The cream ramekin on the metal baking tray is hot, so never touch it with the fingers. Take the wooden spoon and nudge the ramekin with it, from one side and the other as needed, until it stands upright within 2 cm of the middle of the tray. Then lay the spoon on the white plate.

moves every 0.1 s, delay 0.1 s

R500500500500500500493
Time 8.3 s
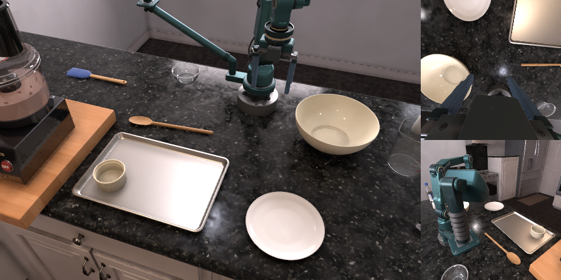C544 R539634444500600500405500532080

R495503501501503500500
R488507503501508501485
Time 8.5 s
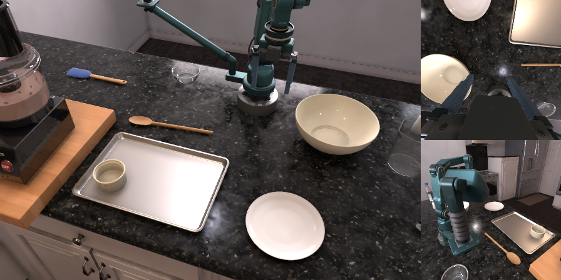C544 R539634444500600500406500533073

R476514506502517501500
R464521509503525502493
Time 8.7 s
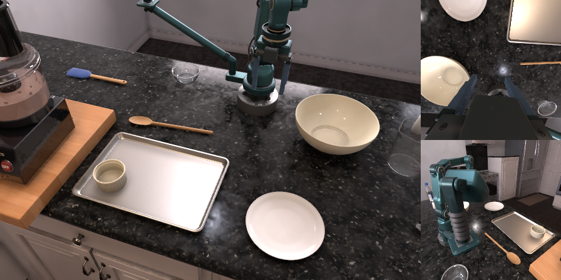C544 R536636445499600501408499540065

R455527512503531502500
R449530514503535503492
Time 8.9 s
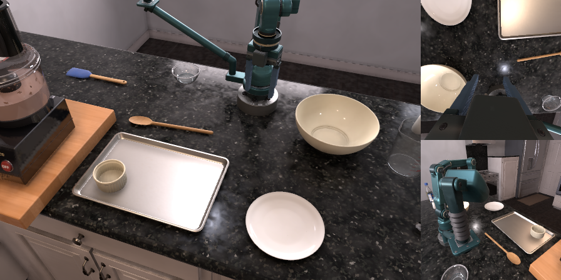C544 R528640447499600503417497556058

R447531516502536504500
R446532517501537505493
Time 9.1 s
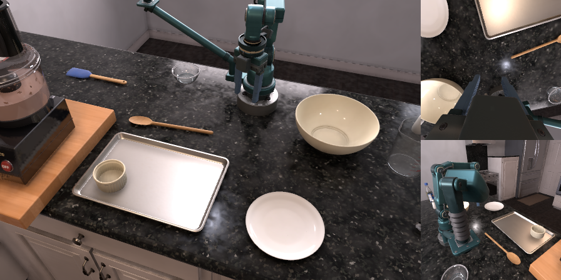C544 R519646449499600505431495572050

R446533519500537506500
R446534520499538506497
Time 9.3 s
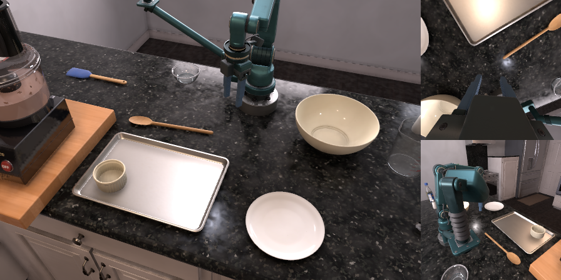C544 R510651452497600506449494586043

R446534520498537506500
R446535521497537506500
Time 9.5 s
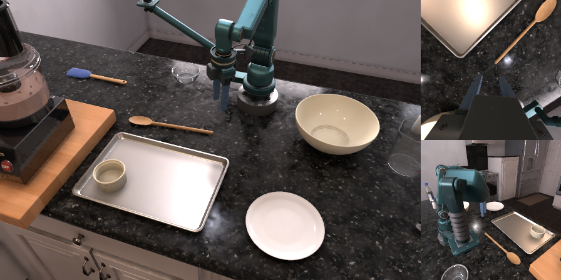C544 R501657456496600506470493595040

R447537521496536507500
R449539521495535507500
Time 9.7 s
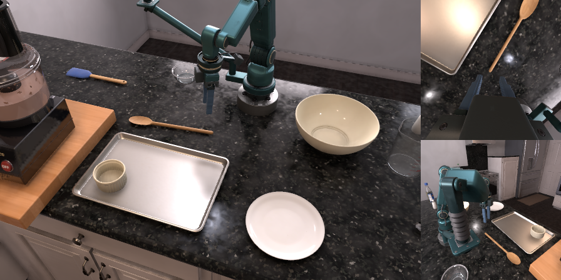C544 R491664459494600505491495599040

R457540518496530507500
R468541514497522505500
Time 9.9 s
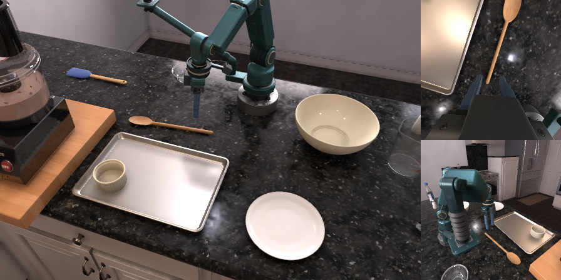C544 R483671463491600503511498599040

R480537509498513504500
R490530504
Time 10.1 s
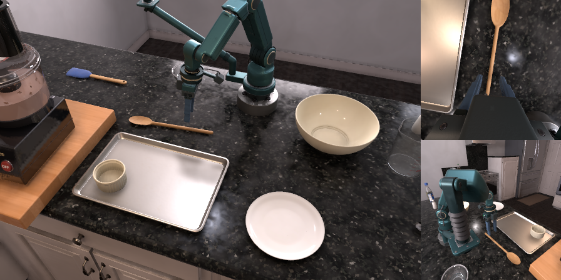C544 R479678465489599503521499598040

R495520501
hold
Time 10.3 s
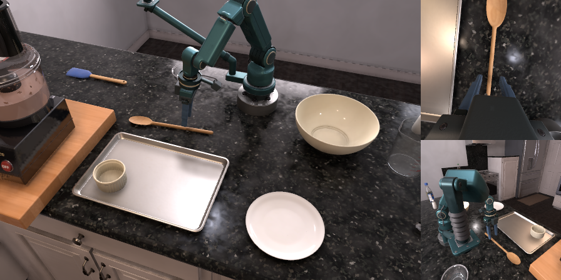C544 R478682465488599503523500597040

hold
R500500500500500500500
